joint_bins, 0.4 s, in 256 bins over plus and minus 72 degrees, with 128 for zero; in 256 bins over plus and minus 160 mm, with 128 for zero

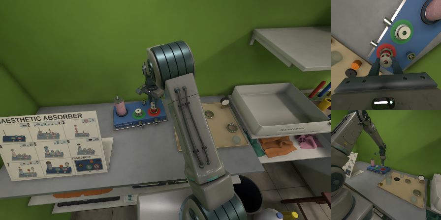R joints -18 40 -9 89 8 52 51, 617 115 114, -1 0 -100, 71 71 0, 32. Torso joints 592. Base. Camera 3 139 723, 67 -10 -73, -15 -99 0

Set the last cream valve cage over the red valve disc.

128 129 128 128 128 127 128 0 128 128 128 128
